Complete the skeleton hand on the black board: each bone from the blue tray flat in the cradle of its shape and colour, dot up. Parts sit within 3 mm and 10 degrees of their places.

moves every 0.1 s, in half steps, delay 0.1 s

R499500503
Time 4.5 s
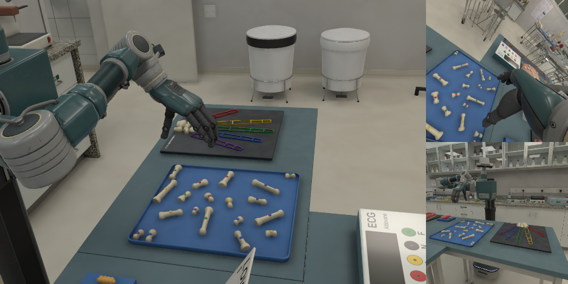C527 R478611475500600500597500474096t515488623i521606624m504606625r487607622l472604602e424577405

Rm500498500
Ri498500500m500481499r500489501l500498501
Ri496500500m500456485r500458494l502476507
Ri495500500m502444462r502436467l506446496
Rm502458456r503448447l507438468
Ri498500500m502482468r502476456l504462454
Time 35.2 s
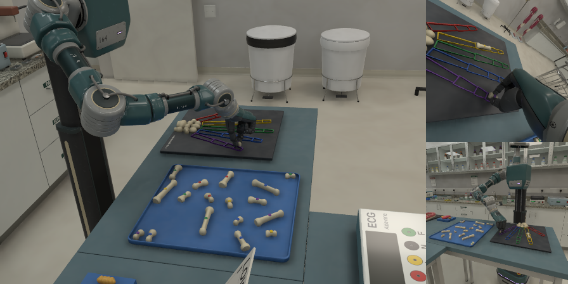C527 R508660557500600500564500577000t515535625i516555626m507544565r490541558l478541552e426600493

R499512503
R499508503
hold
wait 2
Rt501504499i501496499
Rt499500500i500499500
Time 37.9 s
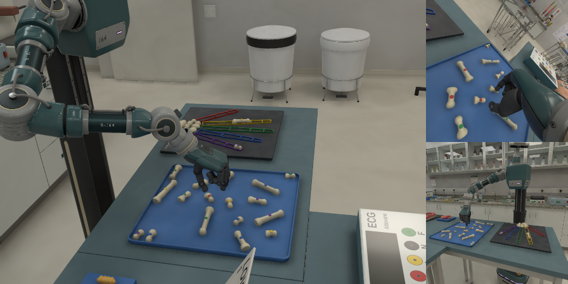C527 R488656486500600500600500500017t515524624i515570626m506543574r490540566l479539559e385590473

R476510414498532501500
R483514444500522500500
R492516473
R497516493
R500510504498500501500
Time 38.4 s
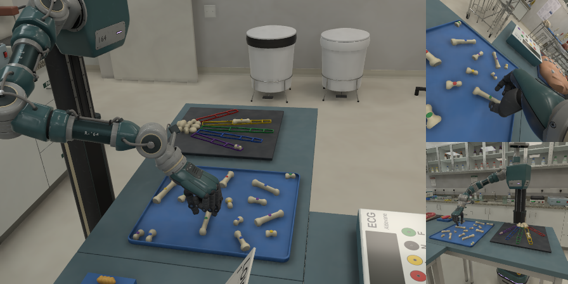C527 R483659469500600501598500479017t515524624i515570626m506543574r490540566l479539559e380588472

hold
hold
hold
R499512503t500505500i500493500
R500524504
R500526504500502500500t500505500i500493500
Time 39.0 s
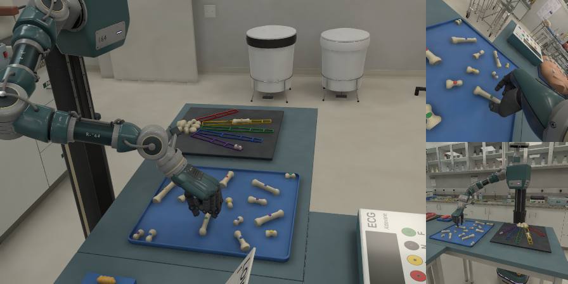C527 R484661469500600500598500478016t515525624i515568626m506543574r490540566l479539559e381589473

R500516504t500504500i501493500
R499506503t500504500i501493500
Rt500504500
Rt500504500
Rt500505500
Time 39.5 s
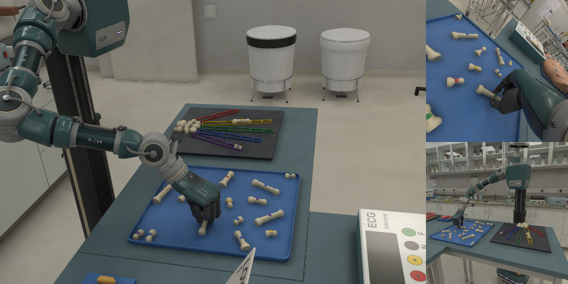C527 R484665469500600500597500478004t515532624i516558626m506543574r490540566l479539559e381591474

Rt501503499i501494498
Rt501507497i502489496m500500497r500500498l500501498
Rt501508497i502488496r500500497l501500497
Rm500500497l501501497
Rt501510497m500500497r500500497l501501497
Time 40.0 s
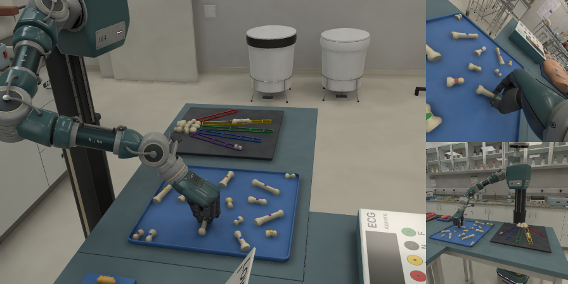C527 R484665469500600500597500478001t515533624i516555625m506543573r490540565l479539558e381591474

R499496503m500500497r500500497
R499482503m500500497l500500498
R501468506499498498500m500500497r500500497l500500498
R499462522499492498500
R499468547500486500500m500500497r499500497l500501498
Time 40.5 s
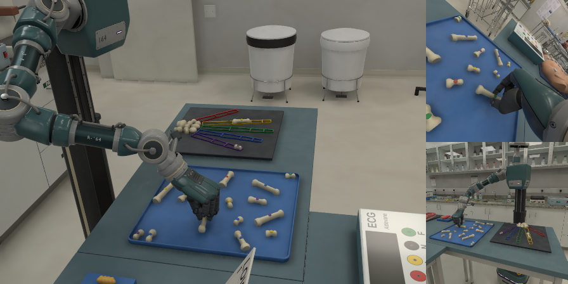C527 R484662469500600500598500478001t515533624i516555626m506543568r491540560l479540554e381589473

R501472579500474500500
R503478607500464500500m500500497r500501498l500501498
R503484622500458500500e520500500
R504490628500458500500
R505494630500458500500m500501499r499501499l500501500
